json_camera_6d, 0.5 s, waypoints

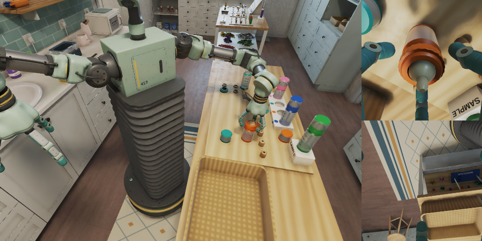R -366 78 488, 1 73 68, 79 -42 44, 142, tips 0 -82 147, 71 41 147, -71 41 147. L 352 18 947, 0 73 68, 54 -57 61, 74, tips 0 45 147, 39 -22 147, -39 -22 147. Base. Camera 780, 0 -73 -68
{"right": {"position": [-0.366, 0.078, 0.488], "rotation": [-0.612, -0.537, 0.581, 0.791, -0.420, 0.445], "gripper": 0.142, "thumb": [0.000, -0.082, 0.147], "index": [0.071, 0.041, 0.147], "middle": [-0.071, 0.041, 0.147]}, "left": {"position": [0.352, 0.018, 0.947], "rotation": [-0.840, -0.367, 0.400, 0.542, -0.574, 0.613], "gripper": 0.074, "thumb": [0.000, 0.045, 0.147], "index": [0.039, -0.022, 0.147], "middle": [-0.039, -0.022, 0.147]}, "base": [0.000, 0.000, 0.000]}

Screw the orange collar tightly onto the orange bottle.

{"right": {"position": [-0.366, 0.077, 0.488], "rotation": [-0.612, -0.536, 0.582, 0.791, -0.419, 0.445], "gripper": 0.142, "thumb": [0.000, -0.082, 0.147], "index": [0.071, 0.041, 0.147], "middle": [-0.071, 0.041, 0.147]}, "left": {"position": [0.352, 0.018, 0.947], "rotation": [-1.000, 0.001, 0.004, 0.002, -0.682, 0.731], "gripper": 0.073, "thumb": [0.000, 0.045, 0.147], "index": [0.039, -0.022, 0.147], "middle": [-0.039, -0.022, 0.147]}, "base": [0.000, 0.000, 0.000]}
